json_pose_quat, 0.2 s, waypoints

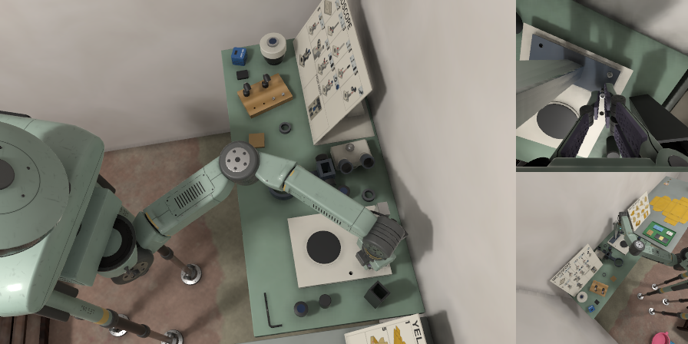R 817 143 66, 0 4 -100, 67 -74 -3, 7. Base. Camera 708 -187 1295, -18 39 -90, 97 21 -10
{"arm": {"position": [0.817, 0.143, 0.066], "rotation": [0.021, -0.934, -0.357, -0.006], "gripper": 0.007}, "base": [0.000, 0.000, 0.000]}

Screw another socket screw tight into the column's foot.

{"arm": {"position": [0.818, 0.144, 0.062], "rotation": [0.013, -0.934, -0.357, -0.014], "gripper": 0.005}}
